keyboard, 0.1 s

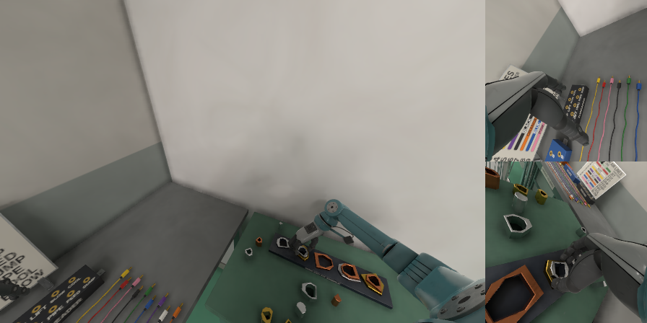R 246 647 396, 0 100 -1, -99 0 -11, 44, tips 15 16 124, 24 73 126, 7 78 125. L -471 432 113, 0 100 0, 42 0 -91, 96, tips 15 12 123, 21 -106 124, 4 -106 125. Base. Head -25 30. Camera 689, 0 50 87, 100 0 0

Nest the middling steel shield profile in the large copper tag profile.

R> z9
